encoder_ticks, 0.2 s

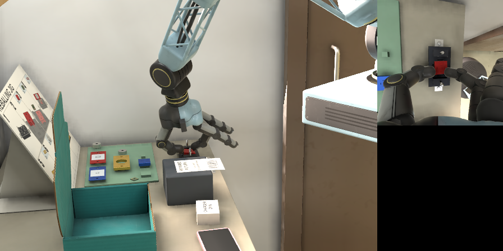R joints -81 56 -49 119 36 29 138, 529 278 35, 20 -34 -92, -59 -79 17, 18, tips 0 -22 159, 30 124 157, 0 19 160, -30 125 157. Torso joints 586. Camera -704 1350 642, 72 -62 -31, -66 -75 -3
1122,2684,1486,3403,2457,2381,3613,18,0,-22,159,30,124,157,0,19,160,-30,125,157,586

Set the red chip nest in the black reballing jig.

1122,2683,1487,3406,2458,2378,3611,14,0,-18,157,30,125,157,0,20,160,-30,125,156,586
